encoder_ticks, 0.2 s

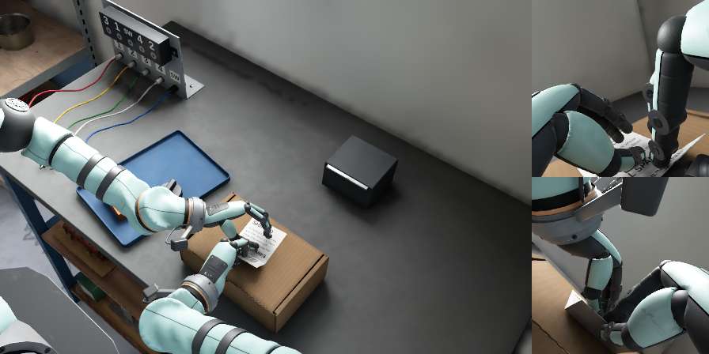R joints 52 40 -98 117 108 109 -105, 428 -86 105, 68 7 -73, 73 8 68, 1, tips 12 28 105, 16 40 105, 5 43 104. L joints 54 28 -83 88 -22 -36 144, 484 -85 90, 20 -68 -70, -88 19 -44, 18, tips 16 -26 104, 18 -56 106, 4 -56 106. Torso joints 318. Base. Camera 63 -451 928, 49 41 -76, 65 -76 1
2644,2506,929,3375,3277,3292,853,1,12,28,105,16,40,105,5,43,104,2667,2362,1101,3053,1797,1634,3682,18,16,-26,104,18,-56,106,4,-56,106,318,0,0,2048

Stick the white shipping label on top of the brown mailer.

2642,2509,932,3391,3271,3304,837,16,13,20,104,17,55,106,4,54,105,2664,2357,1101,3044,1789,1637,3683,28,7,-15,106,18,-56,105,4,-56,106,318,0,0,2048
